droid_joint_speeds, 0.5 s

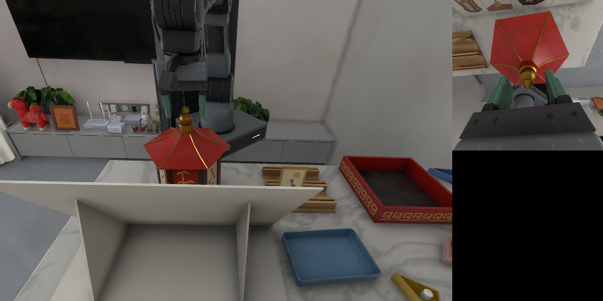R joints 50 9 91 0 80 166, 335 -321 249, 0 1 -100, -58 -82 -1, 60. Torso joints 352. Base. Camera 744 -574 462, -61 56 -56, 66 75 4

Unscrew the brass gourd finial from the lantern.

[0.00, 0.01, 0.07, 0.00, -0.08, 0.00, 0.81, 0.000, 0.000, 0.000, 0.000]
